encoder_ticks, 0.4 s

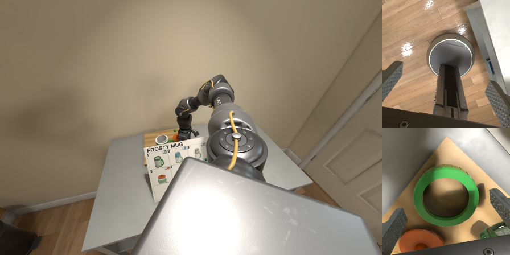R joints 83 75 -124 79 -49 6 -85, 368 -653 76, 0 0 -100, -3 100 0, 110. L joints 137 24 -90 124 -80 46 -165, 362 136 536, 0 0 -100, 0 -100 0, 110. Torso joints 857. Base. Head -67 40. Camera 82 -78 762, 30 -70 -65, -92 -39 0
2991,2904,633,2944,1490,2112,1076,110,3606,2319,1025,3456,1143,2572,165,110,857,0,0,2048,1285,2506

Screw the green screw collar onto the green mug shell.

2929,2870,631,2900,1550,2130,1085,110,3607,2319,1025,3457,1143,2573,166,110,857,0,0,2048,1287,2506
